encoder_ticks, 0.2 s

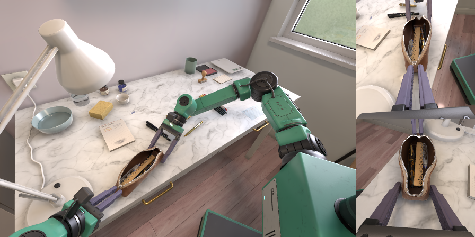R joints -54 122 29 97 -8 42 -94, 505 -113 15, 21 76 -61, 96 -26 0, 61. L joints 67 30 -45 51 -76 92 -85, 549 70 42, -4 -77 -64, -99 13 -9, 9. Torso joints 496. Camera 341 197 539, 21 -70 -68, -93 -36 8
1437,3441,2383,3153,1960,2522,977,61,2813,2388,1532,2627,1180,3091,1083,9,496

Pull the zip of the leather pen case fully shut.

1438,3448,2381,3150,1958,2524,981,51,2832,2376,1520,2669,1165,3082,1134,0,496
